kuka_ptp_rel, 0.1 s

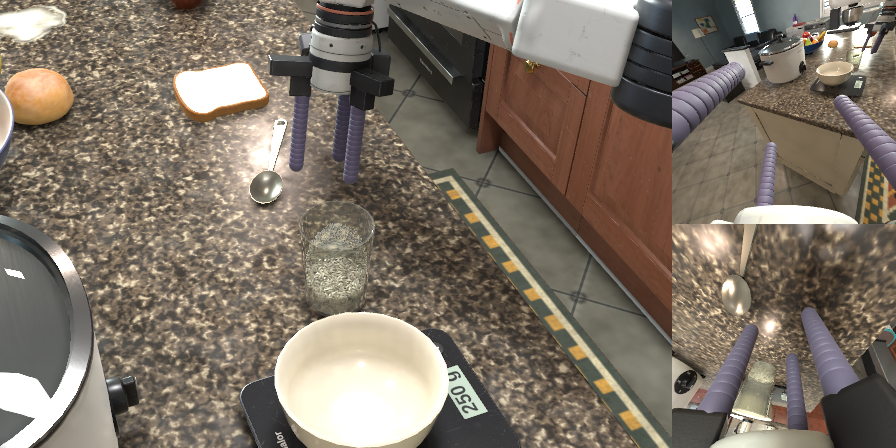R joints 97 33 -75 41 123 -112 6, 559 -757 42, 19 22 -96, -65 -71 -29, 60. L joints 101 61 75 127 0 12 86, 609 32 229, 57 -81 -12, -82 -57 0, 116. Torso joints 733. Camera 902 76 735, -29 -69 -66, -92 38 1

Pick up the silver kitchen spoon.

R: PTP_REL {A1 -0.47, A2 -1.83, A3 -1.39, A4 1.36, A5 -1.80, A6 3.07, A7 4.43}
L: PTP_REL {A1 0.05, A2 0.00, A3 -0.02, A4 0.04, A5 0.02, A6 0.03, A7 -0.01}
